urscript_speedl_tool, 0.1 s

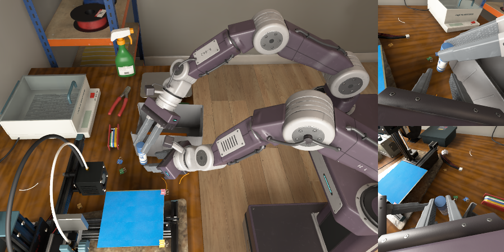R -142 714 553, -51 71 -49, -70 0 72, 26. L -106 761 528, -63 66 40, 54 0 84, 44. Camera 849, 0 75 67, 100 -1 0

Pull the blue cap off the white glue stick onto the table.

speedl(in_tool([0.000, 0.000, 0.000, 0.00, 0.00, 0.00]), a=5) # right
rq_move(222) # right
speedl(in_tool([0.002, 0.005, 0.003, 0.00, 0.00, 0.00]), a=5) # left
rq_move(153) # left
